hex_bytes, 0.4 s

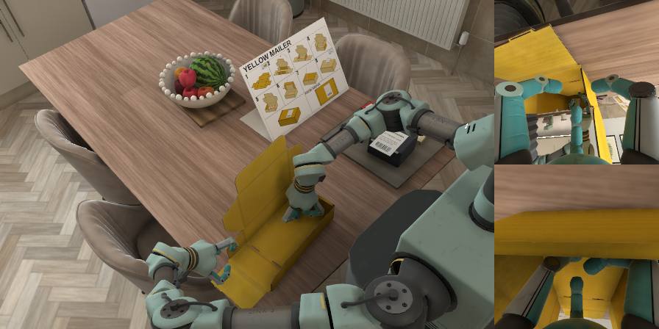R 54 1111 745, -13 99 0, 27 3 -96, 11, tips 0 2 144, 17 10 108, -16 9 108. L -155 1075 596, 53 73 43, -78 23 58, 47, tips 0 32 133, 27 -16 133, -27 -16 133. Base. Camera 1127, -7 75 66, 100 9 0

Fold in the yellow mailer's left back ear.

800800800800800800D1B8007EE7FE8008008008008008007D86B59838207AB739AA0800800800800800800800800800800800800
